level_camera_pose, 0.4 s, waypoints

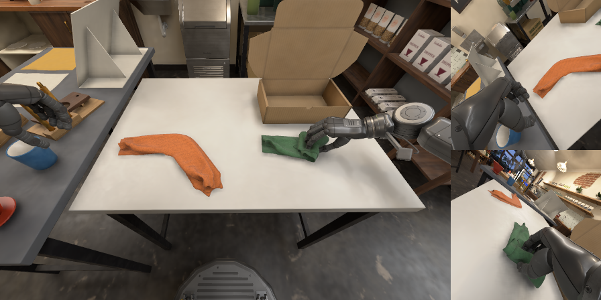R 289 429 355, -35 93 12, -89 -37 27, 23, tips 15 26 125, 21 64 126, 4 64 126, -13 63 122, -27 67 109. L -361 259 252, 0 100 0, -21 0 -98, 39, tips 15 -20 124, 21 -74 125, 4 -73 126, -13 -74 122, -27 -76 109. Base. Head 0 43. Camera 422, 0 78 62, 100 0 0
R572607339465593512411463527023t500500500i500500500m500500500r500500500l500500500 L410565313500600500479500402039t500500500i500500500m500500500r500500500l500500500 B500500500 E500500

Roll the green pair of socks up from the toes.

R571607339463592511412461527000t500508499i500489499m500491499r500492500l500491500 L410565313500600500479500402038m500500499r500499500
